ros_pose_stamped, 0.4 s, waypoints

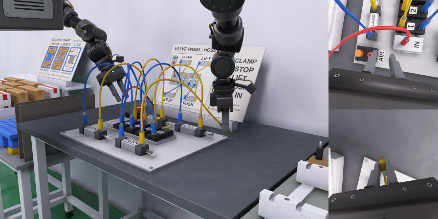R 555 -410 62, 21 3 -98, -80 -57 -19, 15. L 491 44 101, 18 -47 -86, -98 2 -21, 30. Camera -284 -935 345, 70 67 -23, 69 -72 1
right_pose: {position: {x: 0.5549, y: -0.4104, z: 0.0622}, orientation: {x: -0.881, y: 0.461, z: -0.088, w: 0.061}}
right_gripper: {position: 0.0145}
left_pose: {position: {x: 0.4910, y: 0.0442, z: 0.1012}, orientation: {x: 0.655, y: -0.709, z: 0.242, w: 0.098}}
left_gripper: {position: 0.0295}

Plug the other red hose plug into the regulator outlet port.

right_pose: {position: {x: 0.5024, y: -0.3394, z: 0.0806}, orientation: {x: -0.806, y: 0.564, z: 0.074, w: 0.163}}
right_gripper: {position: 0.0000}
left_pose: {position: {x: 0.5493, y: 0.0698, z: 0.1149}, orientation: {x: 0.515, y: -0.842, z: 0.160, w: -0.003}}
